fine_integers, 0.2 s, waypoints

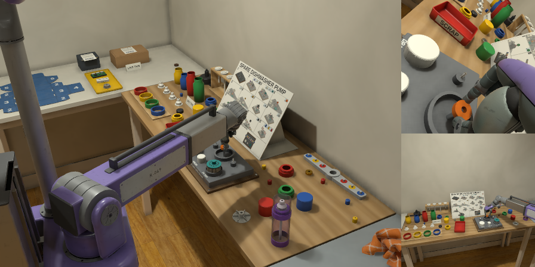R 583 482 931, 0 1 -100, 9 100 1, 5, tips 16 29 122, 16 65 123, 7 33 71, -8 29 65, -17 31 57. Base. Camera 101 -940 1856, 23 84 -50, 96 -29 -5
58254,48246,93057,1338,31344,150,530,1584,2877,12165,1621,6524,12273,683,3288,7065,-791,2911,6472,-1705,3117,5686,0,0,0

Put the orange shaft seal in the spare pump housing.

58210,48253,93053,1334,31348,129,740,1575,2693,12170,1621,6680,12281,682,3283,6992,-857,2943,6343,-1679,3126,5668,-5,-2,1
